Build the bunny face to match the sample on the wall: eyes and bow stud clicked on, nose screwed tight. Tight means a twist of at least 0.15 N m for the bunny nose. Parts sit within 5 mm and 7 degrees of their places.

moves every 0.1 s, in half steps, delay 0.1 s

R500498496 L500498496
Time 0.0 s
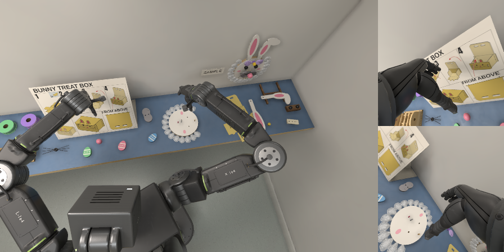C567 R508685363500600500447500585081t513490603i518589604m503590605r489590602l476588586e572639289 L404687355500600500553500415081t513510603i518411604m503410605r489410602l476412586e375650271

R500492496 L498494497
R500478496e499482503 L498480497e501482502
R499460498e499464503 L499460498e501464502
R499442498e499448503 L501442497e503448501
R498436497e499444503 L500434496e504442502
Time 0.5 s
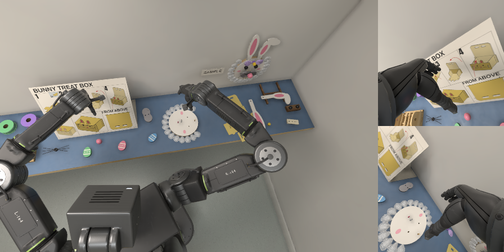C567 R508682363500600500447500585081t513490603i518589604m503590605r489590602l476588586e572637289 L404685355500600500553500415081t513510603i518411604m503410605r489410602l476412586e375647270

R500436496e499444503 L500436496e503442501
R500448496e499446503 L500448496e501448502
R501466497e500460504 Le499464503
hold
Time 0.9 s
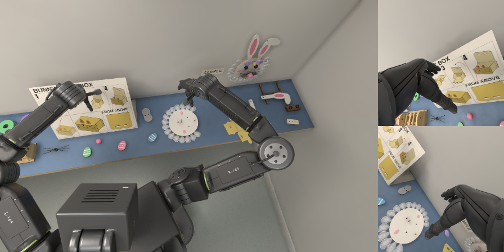C567 R508672363500600500447500585081t513490603i518589604m503590605r489590602l476588586e572626289 L404675355500600500553500415081t513510603i518411604m503410605r489410602l476412586e375637271

L499494498
hold
hold
hold
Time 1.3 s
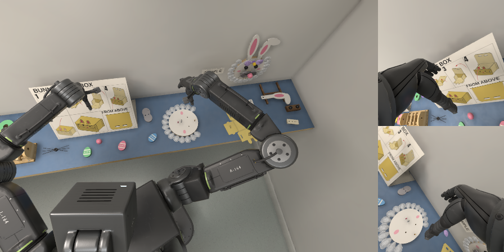C567 R508671363500600500447500585081t513490603i518589604m503590605r489590602l476588586e572625289 L404674355500600500553500415081t513510603i518411604m503410605r489410602l476412586e375636271

hold
Ri499500500m500494500r500499500
R498498497i497500500m500472495r500483501l501493503
Ri496500500m501453477r501456489l503469505
Ri496500500m502456463r502446464l506449489
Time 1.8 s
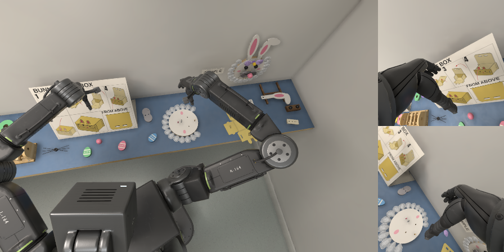C567 R508671363500600500447500585079t513490603i516589604m503573604r489581603l477584588e572625289 L404674355500600500553500415081t513510603i518411604m503410605r489410602l476412586e375636271

Rm502474466r502463455l505453465
Rr501486465l504475460
Rm500498493l501495476
Rm500500495r500500496l500501491
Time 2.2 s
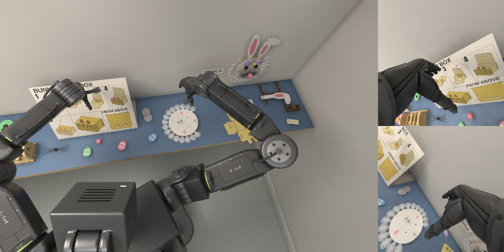C567 R508671363500600500447500585060t513489603i513588604m505536566r491534558l482532553e572625289 L404674355500600500553500415081t513510603i518411604m503410605r489410602l476412586e375636271

Rr500500498l500501497 L496500493
L482510471e479486478
L466520446e462468453
L447532418e445454426
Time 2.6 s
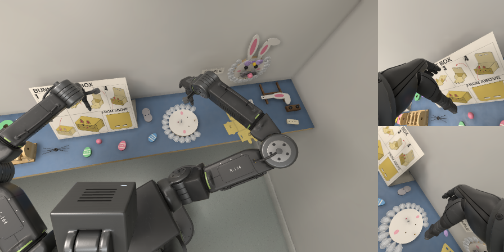C567 R508671364500600500447500585060t513489603i513588604m505537563r491534556l482533550e572625289 L403675353500600500553500415081t513510603i518411604m503410605r489410602l476412586e374636270

L435540399e441444409
L428546387e438454400
L425548384e434474397
L426550381e429498398
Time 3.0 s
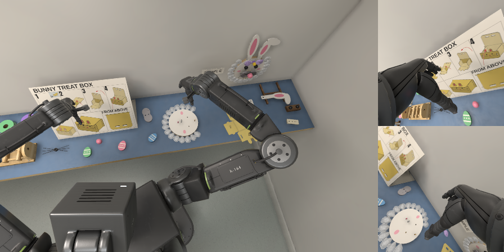C567 R508671363500600500447500585060t513489603i513588604m505537563r491534556l482533550e572625289 L393682336500600501553501415081t513510603i518411604m503410605r489410602l476412586e363627253

L426550381e428516396
L426550381e430526391
L424550382e436536386
L424550382e442544381
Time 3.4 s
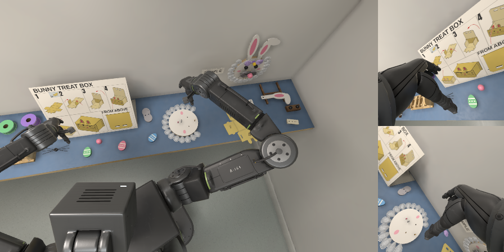C567 R508671363500600500447500585060t513489603i513588604m505537563r491534556l482533550e572625289 L383689321500600501553501415081t513510603i518411604m503410605r489410602l476412586e355629240

L427550383e445558374
L427550383
L425550384
L425550384
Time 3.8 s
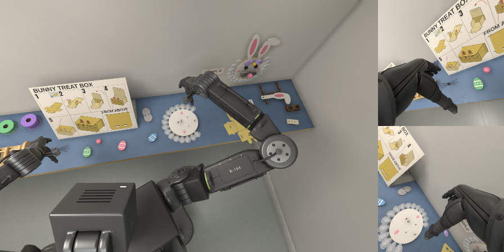C567 R508671363500600500447500585060t513489603i513588604m505537563r491534556l482533550e572625289 L372696303500600501553500415081t513510603i518411604m503410605r489410602l476412586e346637221

L425550384
L427550383
L428550385
L428550385
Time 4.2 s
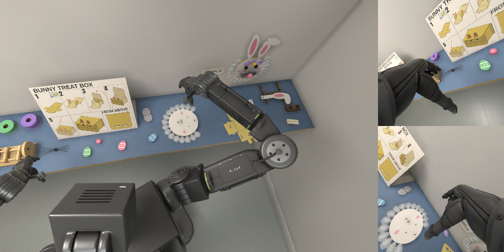C567 R508671363500600500447500585060t513489603i513588604m505537563r491534556l482533550e572625289 L360704285500600501553500415081t513510603i518411604m503410605r489410602l476412586e344650197

L430550388
L438544400
L447538415
L464524442
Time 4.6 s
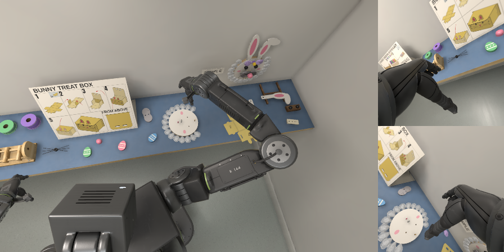C567 R508671363500600500447500585060t513489603i513588604m505537563r491534556l482533550e572625289 L349712266500600500553500415081t513510603i518411604m503410605r489410602l476412586e354667171

hold
hold
L500502496500500500500
L501500497
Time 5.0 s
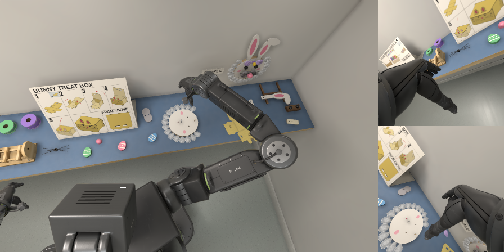C567 R508671363500600500447500585060t513489603i513588604m505537563r491534556l482533550e572625289 L347714262500600500553500415081t513510603i518411604m503410605r489410602l476412586e357670167

hold
hold
B500499499
B501494491
B503483475
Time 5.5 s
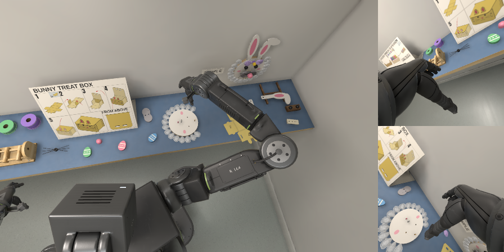C567 R508671363500600500447500585060t513489603i513588604m505537563r491534556l482533550e573625289 L347714263500600500553500415081t513510603i518411604m503410605r489410602l476412586e357670168

B505471457
B506461443
B506455435
B506453433
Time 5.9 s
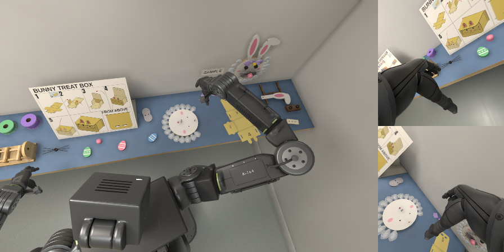C567 R536671366500600500459500591060t513489603i513588604m505537563r491534556l482533550e593625283 L363714287500600500541500409081t513510603i518411604m503410605r489410602l476412586e361670196

B506455436
B506462444
B504471458
B503483475
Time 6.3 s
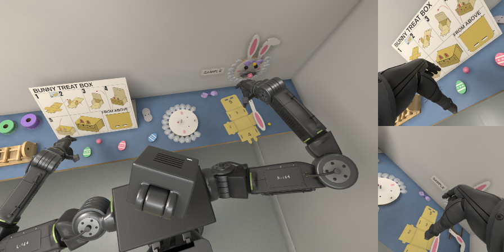C567 R571671364500600500474500596060t513489603i513588604m505537563r491534556l482533550e610625274 L388714314500600500526500403081t513510603i518411604m503410605r489410602l476412586e369670219

hold
hold
hold
hold
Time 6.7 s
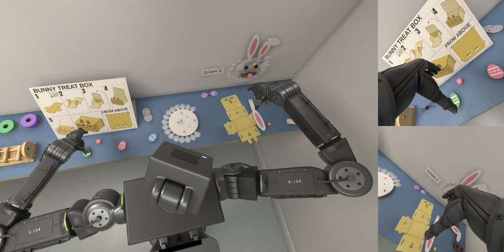C567 R579671362500600500478500598060t513489603i513588604m505537563r491534556l482533550e615625271 L394714321500600500522500402081t513510603i518411604m503410605r489410602l476412586e372670227

hold
hold
hold
hold
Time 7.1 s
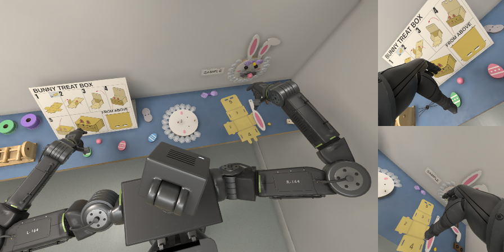C567 R580671362500600500478500598060t513489603i513588604m505537563r491534556l482533550e615625271 L394714321500600500522500402081t513510603i518411604m503410605r489410602l476412586e372670227

R498498497
L499500498
hold
hold
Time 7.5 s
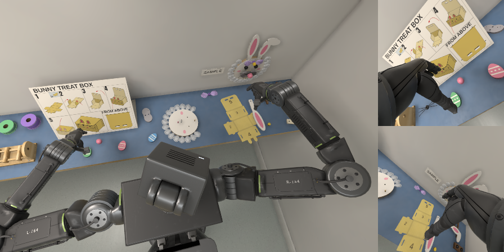C567 R579671362500600500478500598060t513489603i513588604m505537563r491534556l482533550e615625271 L394714321500600500522500402081t513510603i518411604m503410605r489410602l476412586e372670227

R510516505500512500500t500505501i500495501
R519534512500524500500t500509500i500490496
R532554520500536500500t500511496i500488492
R537568526500544500500t500513489i500491489
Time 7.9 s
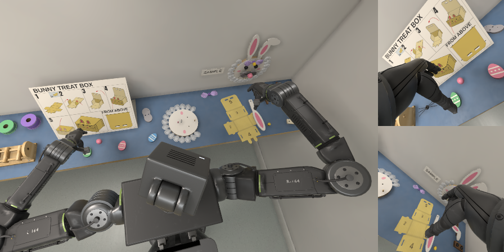C567 R581673363500600500483500598053t513494604i513582606m505537563r491534556l482533550e615624272 L394714321500600500522500402081t513510603i518411604m503410605r489410602l476412586e372670227

R541574529502548499500t500512487i500491488
R544578529502550499500t500511490i500490493
R544578529502552499500t500503499i500497499
R545578531502552499500t500511498i501490496m500500498r500500498l500500498
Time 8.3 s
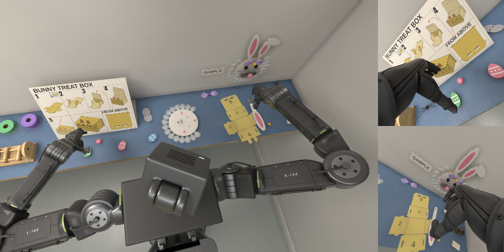C567 R586684368500600499507501600030t513509592i513568592m505537563r491534556l482533550e613621277 L394714321500600500522500402081t513510603i518411604m503410605r489410602l476412586e372670227

R545578531502552499500t500501499i500498500m500499500r500500499l501500500
R545578531502552499500t500503498i501493497
R545578531502554499500t500498499i499503501m500500501r500500501e513544563
R545578531502554499500t501500500
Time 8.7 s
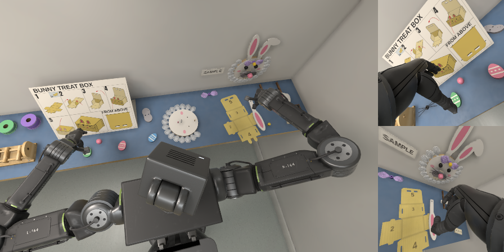C567 R594697374500600499537501593022t513514591i514561591m505536562r491534555l482533550e613625289 L394714321500600500522500402081t513510603i518411604m503410605r489410602l476412586e372670227

R547578530502554499500
R545578531502552499500i500501500
R545578531502552499500e511574559
R547578530502554499500e503570562
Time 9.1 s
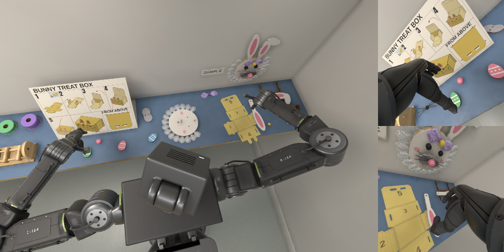C567 R600708378500600499558501581023t514515591i513564591m505537563r491534555l482533550e615632296 L394714321500600500522500402081t513510603i518411604m503410605r489410602l476412586e372670227

R548578529502554499500e492556566
R547578527502554499500e481540571
R546578528502554499500e467524579
R544578529502554499500
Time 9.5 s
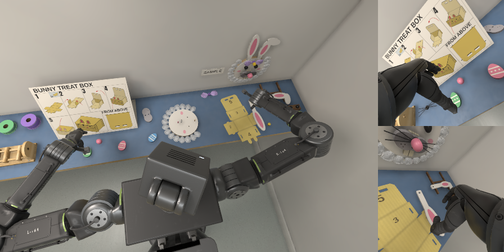C567 R607720383500600499579501562023t514515591i514564591m505537563r491534556l482533550e614641306 L394714321500600500522500402081t513510603i518411604m503410605r489410602l476412586e372670227

R542578530502552499500
R541578531502550499500
R536576527502544499500
R529570520503536501500
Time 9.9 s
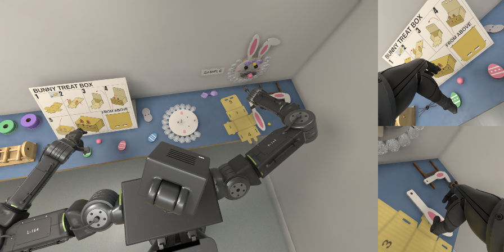C567 R615734389500600499594500534023t514515591i514564591m505537563r491534556l482533550e605646322 L394714321500600500522500402081t513510603i518411604m503410605r489410602l476412586e372670227

R517550513
R509528506502512499500
hold
hold
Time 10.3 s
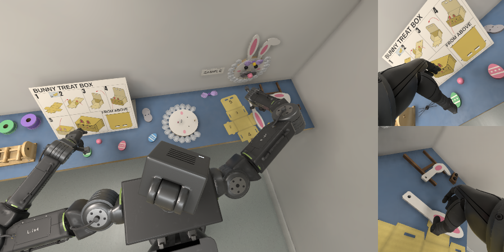C567 R617742392500600500598500522023t514515591i514564591m505537563r491534556l482533550e601650327 L394714321500600500522500402081t513510603i518411604m503410605r489410602l476412586e372670227

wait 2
R501498497
hold
R499504498
R495518503501502502500e470496528
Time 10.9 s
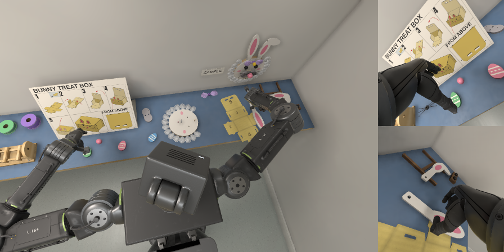C567 R617742392501600500598500522023t514515591i514564591m505537563r491534556l482533550e601650328 L394714321500600500522500402081t513510603i518411604m503410605r489410602l476412586e372670227

R492530505499502503500e429478556
R494524506501502502500e413474568
R499512506e428478552
hold
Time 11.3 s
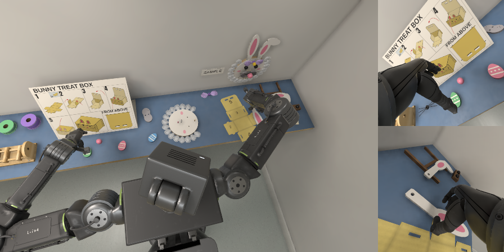C567 R616746392499600500598501521023t514515591i514564591m505537563r491534556l482533550e593648334 L394714321500600500522500402081t513510603i518411604m503410605r489410602l476412586e372670227

hold
hold
hold
hold
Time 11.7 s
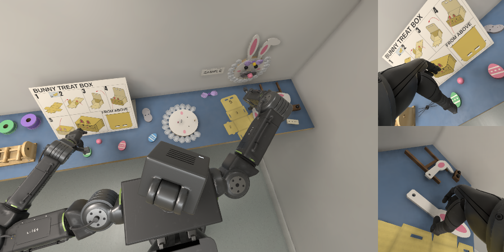C567 R617746393499600500598501520023t514515591i514564591m505537563r491534556l482533550e588647337 L394714321500600500522500402081t513510603i518411604m503410605r489410602l476412586e372670227

hold
hold
hold
R500496496
L501498497
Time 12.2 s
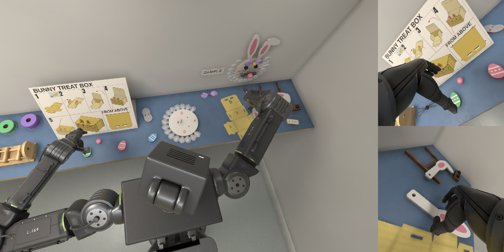C567 R617746393500600500598500521023t514515591i514564591m505537563r491534556l482533550e588647337 L394714321500600500522500402081t513510603i518411604m503410605r489410602l476412586e372670227

hold
hold
R501498497
L501504497
R501496497e502504496 L501512497e499512503
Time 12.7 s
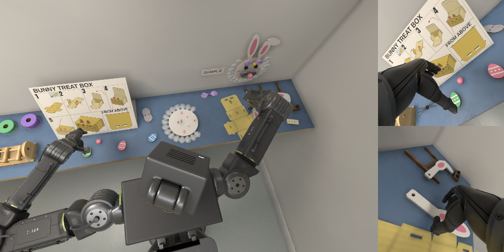C567 R617746392499600500598500521023t514515591i514564591m505537563r491534556l482533550e588646336 L394714321500600500522500402081t513510603i518411604m503410605r489410602l476412586e372670227

Re505508492 L501524497e499524503
Re504512488 L499534498e499538503
Re506514487 L499540498e499544503
Re507516484 L499546498e499548503
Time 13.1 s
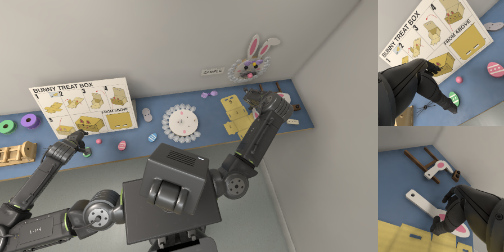C567 R617746392499600500598500521023t514515591i514564591m505537563r491534556l482533550e589647335 L394719321500600500522500402081t513510603i518411604m503410605r489410602l476412586e372675227

R501498497e507518484 L501546497e499548503
R501500497e506518487 L501544497e499544503
Re504516488 L501536497e499536503
L501526497e500524504
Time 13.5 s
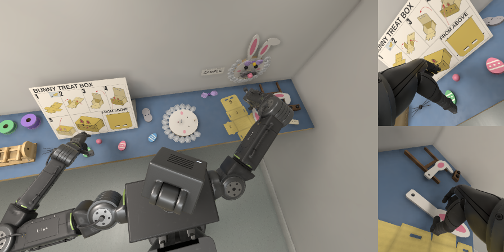C567 R617746392499600500598500521023t514515591i514564591m505537563r491534556l482533550e590649333 L394725321500600500522500402081t513510603i518411604m503410605r489410602l476412586e372681227

Le500514504
hold
hold
hold
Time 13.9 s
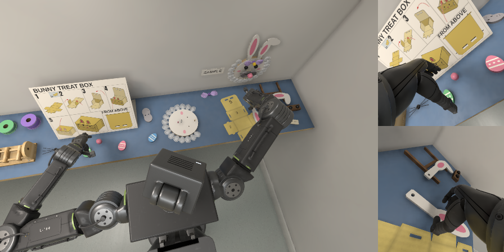C567 R617746392499600500598500520023t514515591i514564591m505537563r491534556l482533550e590650332 L394728321500600500522500402081t513510603i518411604m503410605r489410602l476412586e372684227

R499502498
R498512501499502498500e500516507
R497522502e501524509
R497528502e505530508 L500500500
R498528501e506528506
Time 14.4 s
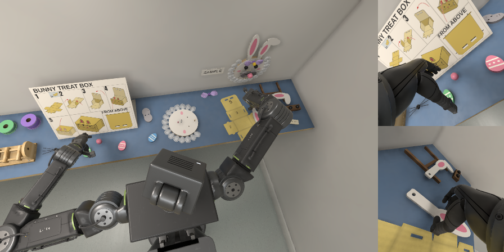C567 R616748393500600500598500520023t514515591i514564591m505537563r491534556l482533550e591653333 L394728321500600500522500402081t513510603i518411604m503410605r489410602l476412586e372684227

R500524500e504524507
R499520498e501520506
R499514498
hold
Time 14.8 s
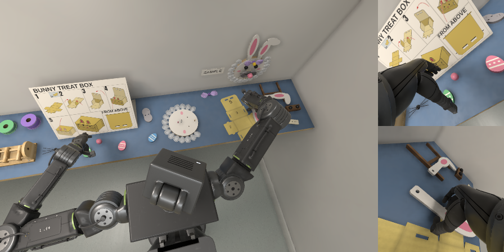C567 R616752393500600500598500520023t514515591i514564591m505537563r491534556l482533550e591656333 L394728321500600500522500402081t513510603i518411604m503410605r489410602l476412586e372684227

hold
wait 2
R501500497
R501504497
R501506497
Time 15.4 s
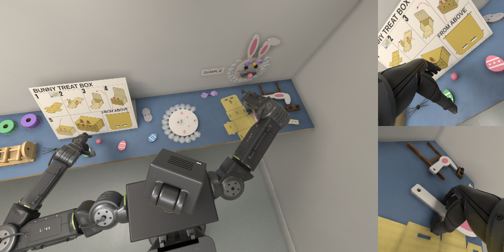C567 R616753393500600500598500520023t514515591i514564591m505537563r491534556l482533550e591657333 L394728321500600500522500402081t513510603i518411604m503410605r489410602l476412586e372684227

R501508497
hold
R501498497
Rt499500500
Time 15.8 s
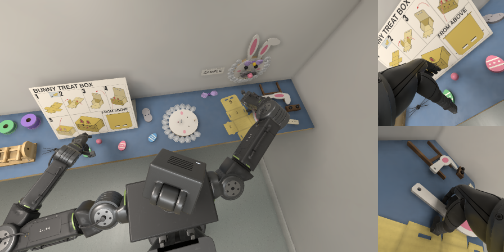C567 R616753393500600500598500520023t514515591i514564591m505537563r491534556l482533550e591657334 L394728321500600500522500402081t513510603i518411604m503410605r489410602l476412586e372684227

hold
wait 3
Rt500501500i500499501
Rt501505500i501495501
hold
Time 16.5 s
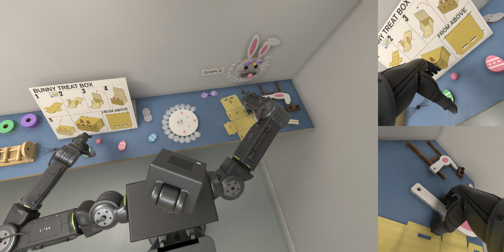C567 R616753393500600500598500520023t513515591i514564592m505537563r491534556l482533550e591657334 L394728321500600500522500402081t513510603i518411604m503410605r489410602l476412586e372684227

Ri501495500
R500500500t500503500i500495500
Rt500502500i500495500
Rt500502500i500495500
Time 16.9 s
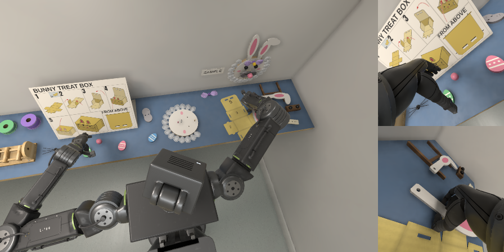C567 R616753393500600500598500520014t514520591i514557592m505537563r491534556l482533550e591657334 L394728321500600500522500402081t513510603i518411604m503410605r489410602l476412586e372684227

Rt501502500i501495500
Rt500501499i500497499
Rt500506497i501493496m500500498r500500498l500500498
R499502498t501511495i502489494m500500497
Rt501512495r500500497
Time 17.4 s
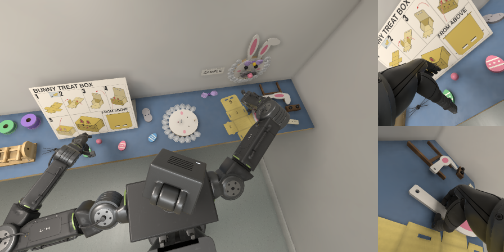C567 R616753393500600500598500520012t514521590i515554592m505537562r492534555l482533550e591657334 L394728321500600500522500402081t513510603i518411604m503410605r489410602l476412586e372684227

Rt501512496i502488495m500500497l501500498
R501500497m500500497r500500498
R501502497r500500498l501500498
Ri502487494m500500497r500500498l500500498
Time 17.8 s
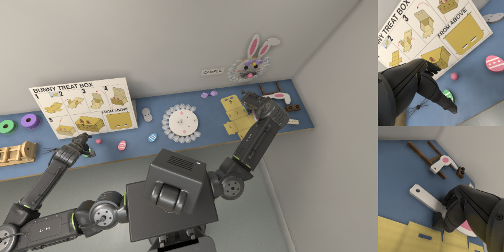C567 R616754393500600500598500520010t514523590i515554591m505537558r492534552l483533547e591657334 L394728321500600500522500402081t513510603i518411604m503410605r489410602l476412586e372684227

hold
Rm500500498r500500498l500500498
Rm500500498r500500498
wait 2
R501492497t501512495m500501499r500501499l500501499
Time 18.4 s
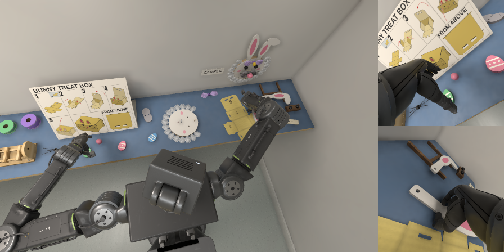C567 R616754393500600500598500520010t514523590i515554591m505537554r492533549l482533544e591657334 L394728321500600500522500402081t513510603i518411604m503410605r489410602l476412586e372684227

R501486497
R501476497
R501466497
R499458498m500500499r500501499l500501499
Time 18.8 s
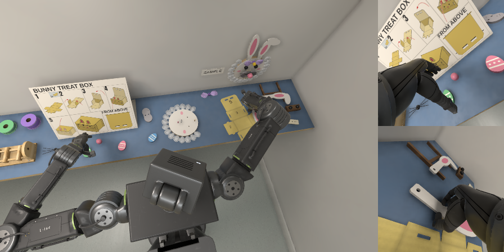C567 R616752393500600500598500520010t514523590i515554591m505538553r492534548l482534544e592655333 L394728321500600500522500402081t513510603i518411604m503410605r489410602l476412586e372684227

R499456498
R499466498
hold
Rr499501499
